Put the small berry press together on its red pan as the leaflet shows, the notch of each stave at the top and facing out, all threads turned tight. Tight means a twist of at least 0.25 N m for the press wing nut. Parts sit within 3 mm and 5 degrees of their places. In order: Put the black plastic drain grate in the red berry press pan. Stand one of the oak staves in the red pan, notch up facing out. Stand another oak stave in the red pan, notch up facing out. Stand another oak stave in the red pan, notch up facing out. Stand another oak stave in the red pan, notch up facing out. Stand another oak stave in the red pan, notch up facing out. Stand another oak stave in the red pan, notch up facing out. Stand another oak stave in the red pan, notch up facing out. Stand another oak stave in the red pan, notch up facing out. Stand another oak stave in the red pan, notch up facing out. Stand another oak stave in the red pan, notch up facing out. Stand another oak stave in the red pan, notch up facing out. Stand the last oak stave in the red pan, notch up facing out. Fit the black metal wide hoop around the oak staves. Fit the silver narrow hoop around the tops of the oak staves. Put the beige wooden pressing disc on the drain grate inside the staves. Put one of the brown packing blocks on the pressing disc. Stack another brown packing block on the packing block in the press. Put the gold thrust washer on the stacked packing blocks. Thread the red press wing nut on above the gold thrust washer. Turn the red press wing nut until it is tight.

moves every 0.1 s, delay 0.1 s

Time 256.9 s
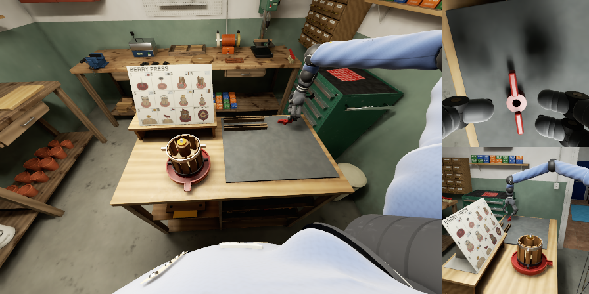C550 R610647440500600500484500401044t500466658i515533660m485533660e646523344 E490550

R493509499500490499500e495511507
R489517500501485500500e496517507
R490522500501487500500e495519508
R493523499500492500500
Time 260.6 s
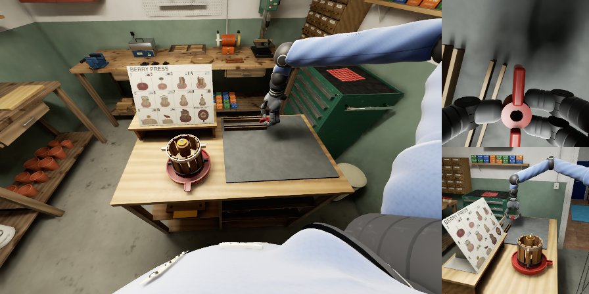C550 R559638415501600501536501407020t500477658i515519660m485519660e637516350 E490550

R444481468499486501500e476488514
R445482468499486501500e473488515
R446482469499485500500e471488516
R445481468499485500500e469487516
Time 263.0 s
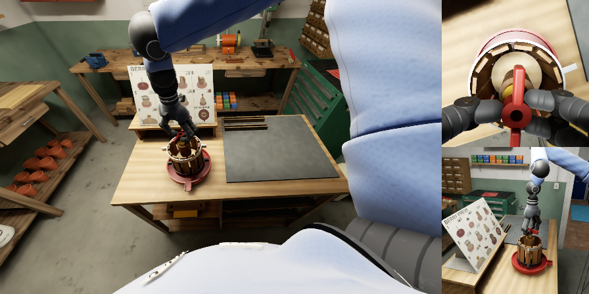C550 R455608356500600501594500465020t500477658i515519660m485519660e556484368 E490550

R500500499
R500502498500500499500
R500504498500500498500
R499504498
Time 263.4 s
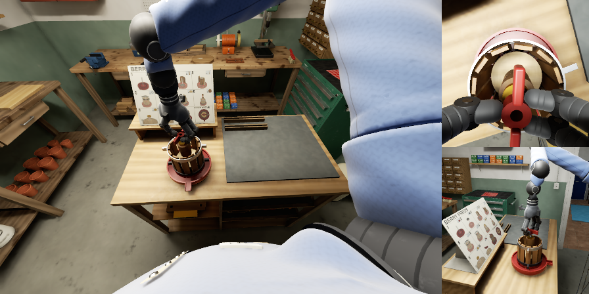C550 R455608356501600501594500465020t500477658i515519660m485519660e555485368 E490550

R499504499
R500504499
R500498499
hold
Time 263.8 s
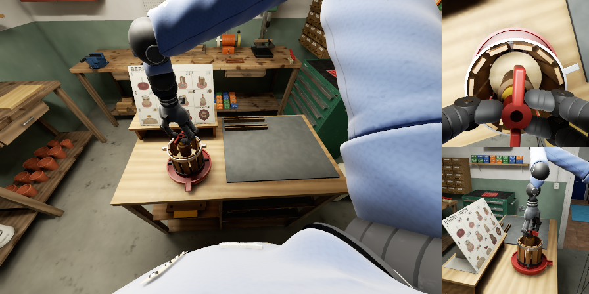C550 R455610356502600501594499465019t500477658i515518660m485519660e554485369 E490550

hold
hold
R499498498
hold
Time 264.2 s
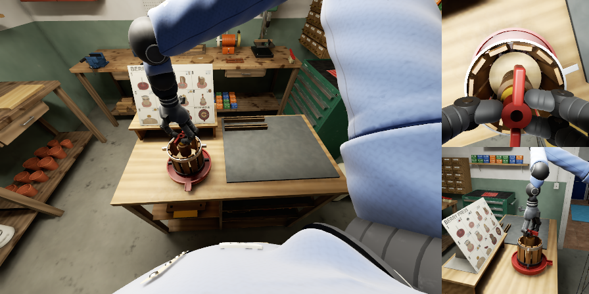C550 R455610356502600501594498465020t500477658i515519660m485519660e554485369 E490550

hold
R500499498
R500500498499500500500
R500500498
R500499498
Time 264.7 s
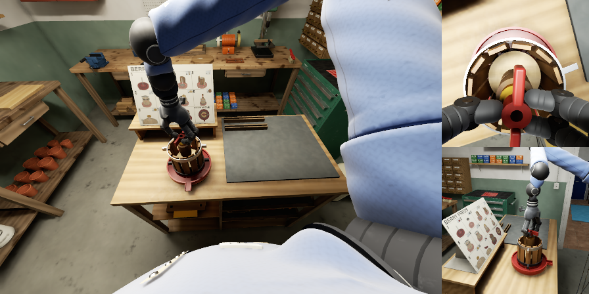C550 R456610355502600500594498465020t500477658i515519660m485519660e555486369 E490550

R500499498t500506498i500493496m500493496
R499499499
R499500499
hold
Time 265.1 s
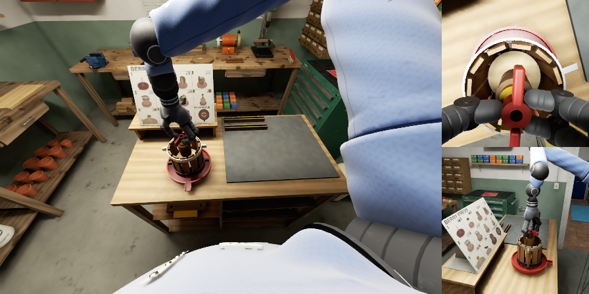C550 R456610355502600500594498465020t500476658i515518660m485519660e555486369 E490550

R498500499
hold
R499500498
R499499497
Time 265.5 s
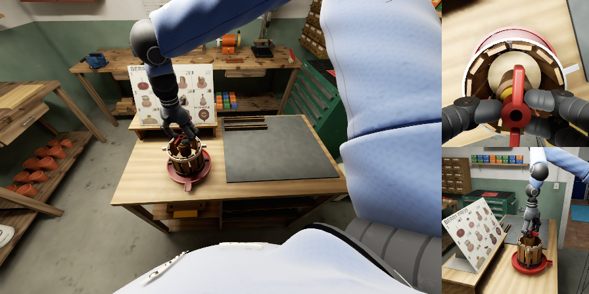C550 R456611355502600500594498465020t500476659i515518660m485518660e554486369 E490550

R499499498
hold
R499500498
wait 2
R499499498500507500500
R499499498501520500500
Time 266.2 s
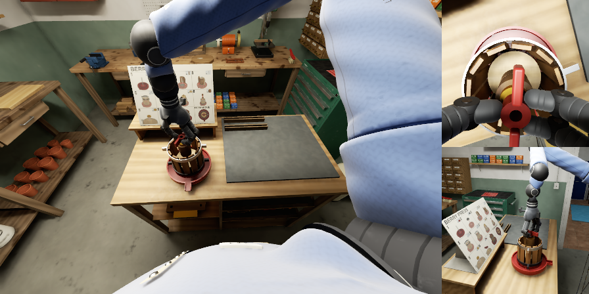C550 R456611355502600499592498461020t500476659i515518660m485518660e555487369 E490550

R499499498501530500500
R499500498501534500500
R499500498500534500500
R499499498500533500500
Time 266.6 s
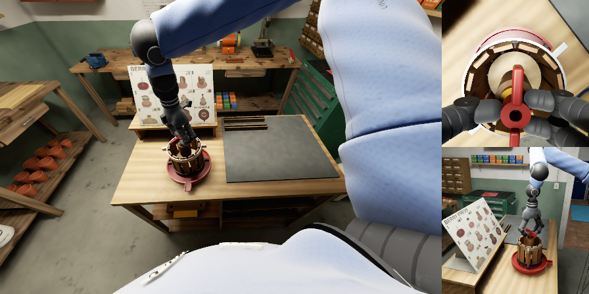C550 R456611355501600500565499424020t500476659i515518660m485518660e556491371 E490550

R499499499501533499500
R499499499501534499500
R499499498501533500500
R499500499501533500500
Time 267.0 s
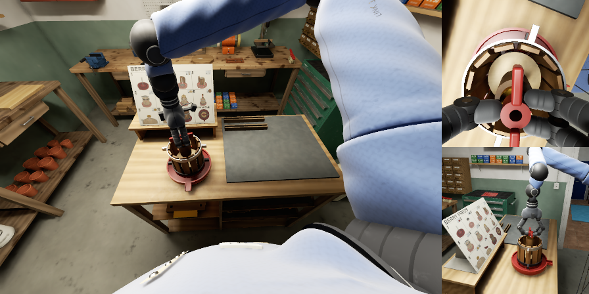C550 R456611355502600500527499404020t500476659i515518660m485519660e556494372 E490550

R499500499501533500500
R499499499501533500500
R499499499500533499500
R499500499500532499500
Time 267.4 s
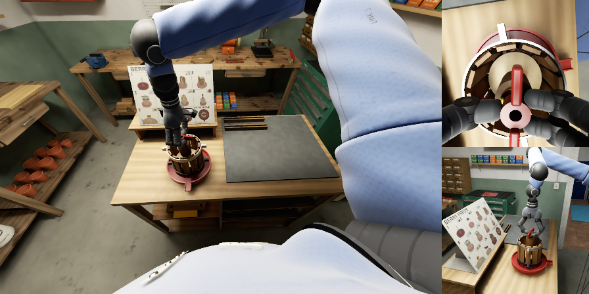C550 R456611356501600500478500402020t500476659i515518660m485519660e557498374 E490550

R499499499501521500500
hold
hold
hold
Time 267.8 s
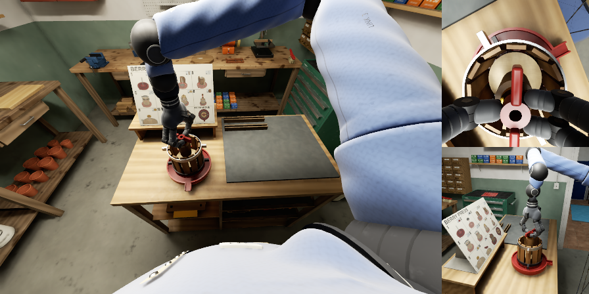C550 R456611356501600500455500411020t500476659i515518660m485519659e557500375 E490550

Rt500504499i500497499m500497499e501497499
R499497499t500501500i500499500m500499500e500489496
R499494499t500499500i500501500m500501500e500484494
R499491498t500497499i500503499m500503499e500483493
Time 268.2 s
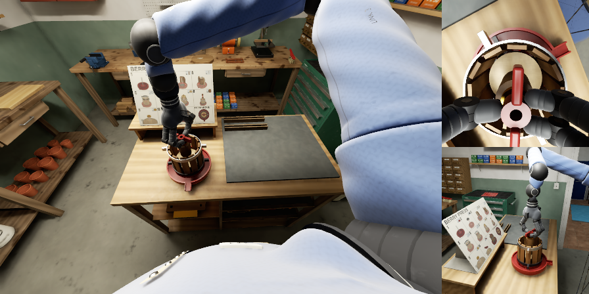C550 R456611356501600500455501411021t500475659i515519661m485519660e557498374 E490550

R500488498t500496499i500504499m500504499e502483493
R500489498t500493500i500509500m500508500e501483493
R499493499t500488503i500516504m500515504e501490496
R499497499t500487511i500522516m500522517
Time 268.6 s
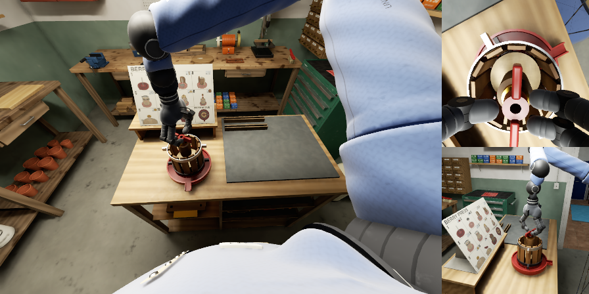C550 R456607356502600500455501411034t500469659i515526660m485525660e557490371 E490550

Rt500478517i500525517m500525517
Rt500482513i500518511m500518511
Ri500510504m500510504
Rm500505501
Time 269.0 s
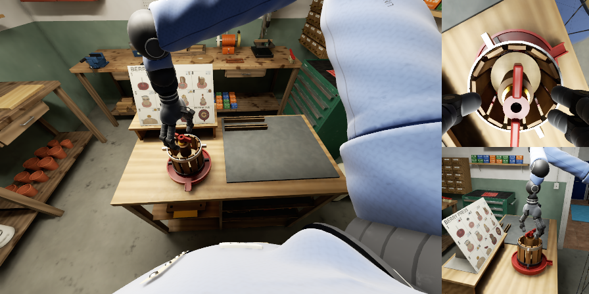C550 R456607356501600500455501411084t500446676i515553677m485552677e557489370 E490550

hold
Rt500499500
R499499497
R502497490e503490495
R506496481500500501500e505480490
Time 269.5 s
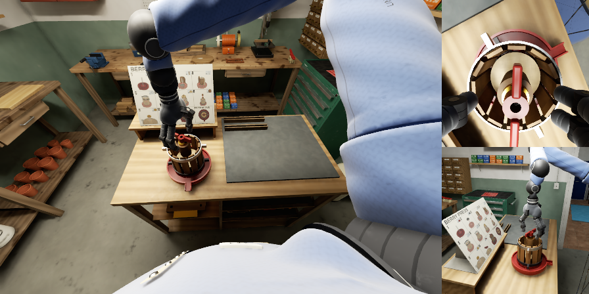C550 R456607355501600500455501411089t500443677i515555678m485555678e557489370 E490550

R508496470e506484492
R507498462e502494497
R496500460499498500500e489498499
R484499462499495500500
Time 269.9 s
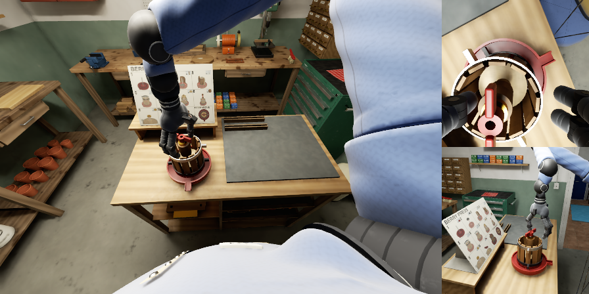C550 R459606344500600501455501411090t500443677i515555678m485555678e557482367 E490550

R470500473499494500500
R462500489499494500500
R465500510499493500500
R474499526500493500500t500502499e487502500
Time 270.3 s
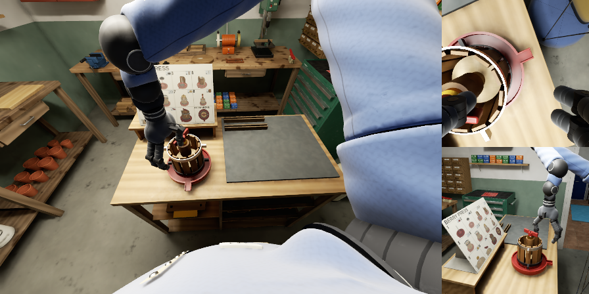C550 R446606334500600500463500407090t500442677i515555678m485555678e541482367 E490550

R493499536500494500500e505500501
R510499537500494501500e521501502
R528499528501494501500
R539499514501494501500t500498500
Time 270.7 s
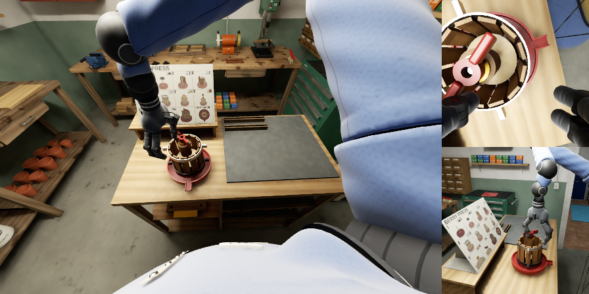C550 R445606347501600499471499404087t500445676i515555678m485555678e545482367 E490550

R541499494501494500500
R536499476500494500500t500497501
R520499463500493499500e511495497
R503499458500494499500e491493497
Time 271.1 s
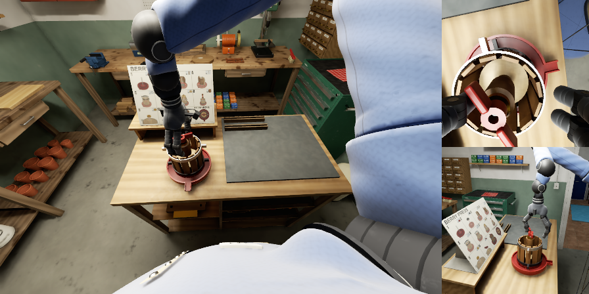C550 R460606347499600500480499402090t500443676i515555678m485555678e560481366 E490550

R483500463500494499500e473496499
R469500475500494499500t500503500e465500501
R463500494499494499500e466502500
R465499512499493500500t500503500
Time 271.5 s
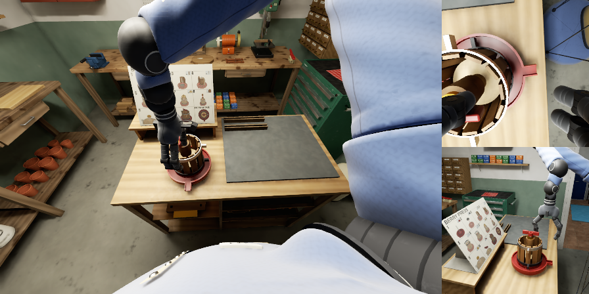C550 R456607333500600500490501401092t500441677i515555678m485555678e550479366 E490550

R478499528500493501500t500502500
R494500537500494501500
R513500537500494500500e523502503
R528499530501494500500t500498500e534499501
